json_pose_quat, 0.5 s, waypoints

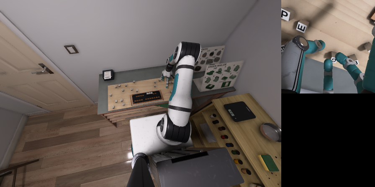R 618 -214 909, -1 0 -100, 47 88 0, 29, tips 0 -23 146, 113 -37 129, 13 18 147, -13 18 146, -112 -37 130. Base. Head -10 60. Camera 9 174 1748, 49 -9 -87, -17 -98 0
{"arm": {"position": [0.618, -0.214, 0.909], "rotation": [0.004, -0.243, -0.970, -0.001], "gripper": 0.029, "thumb": [0.000, -0.023, 0.146], "index": [0.113, -0.037, 0.129], "middle": [0.013, 0.018, 0.147], "ring": [-0.013, 0.018, 0.146], "little": [-0.112, -0.037, 0.130]}, "base": [0.000, 0.000, 0.000], "head": [-0.175, 1.046]}

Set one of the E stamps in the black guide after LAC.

{"arm": {"position": [0.681, -0.301, 0.901], "rotation": [-0.001, 0.114, -0.993, 0.000], "index": [0.112, -0.036, 0.130], "ring": [-0.012, 0.018, 0.147], "little": [-0.112, -0.036, 0.130]}, "head": [-0.177, 1.046]}
